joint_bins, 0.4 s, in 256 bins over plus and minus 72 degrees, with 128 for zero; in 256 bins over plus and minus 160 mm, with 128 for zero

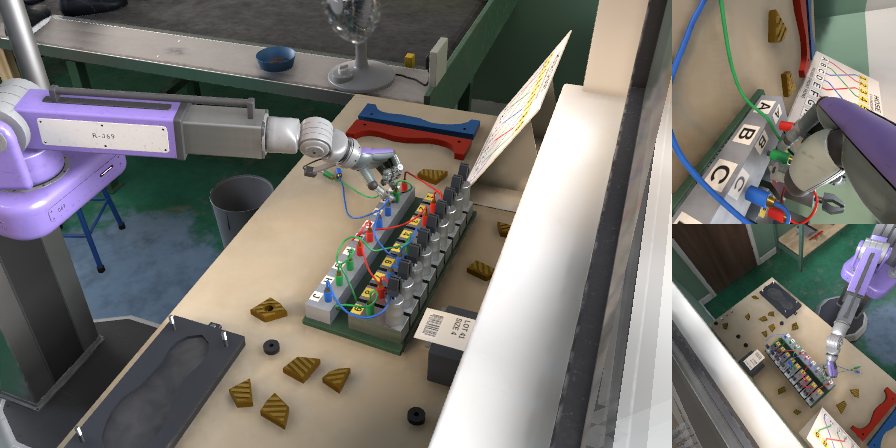R joints -21 85 139 23 -36 -90, 765 306 69, 67 -14 -73, 14 99 -6, 0, tips 15 34 121, 16 63 122, 7 34 80, -8 30 73, -18 30 64. Torso joints 590. Base. Camera 1186 -884 962, -34 72 -61, 92 40 -4

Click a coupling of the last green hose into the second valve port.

132 134 152 132 106 143 15 128 129 128 128 131 128 128 128 129 128 129 129 128 129 130 128 128 128 128
